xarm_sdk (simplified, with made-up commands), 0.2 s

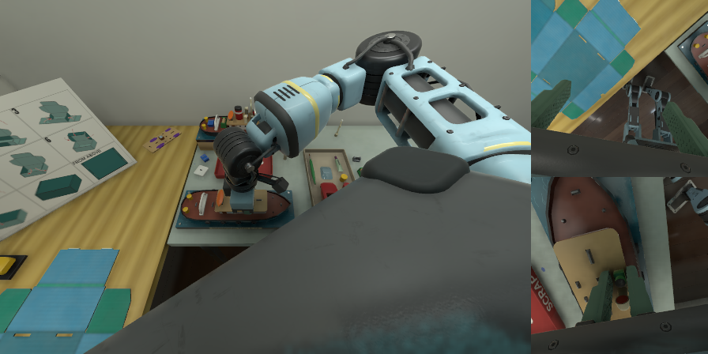R 378 -114 76, -1 1 -100, -84 55 1, 18. L 399 297 402, 0 0 -100, 0 -100 0, 110. Base. Head -32 54. Camera 168 -39 517, 49 -31 -81, -54 -84 0
right.set_servo_cartesian([378.4, -114.1, 75.7, 179.3, -0.1, -123.0])
right.set_gripper_position(141)
left.set_servo_cartesian([398.8, 297.4, 402.2, 179.9, -0.1, 0.0])
left.set_gripper_position(850)
base.move(0.0, 0.0, 0.0)
head.move(-32.4, 54.4)

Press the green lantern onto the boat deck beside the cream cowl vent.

right.set_servo_cartesian([378.4, -114.1, 77.7, 179.3, -0.1, -123.0])
right.set_gripper_position(202)
left.set_servo_cartesian([398.9, 297.1, 402.2, 179.9, -0.1, 0.0])
base.move(-0.1, -0.1, 0.0)
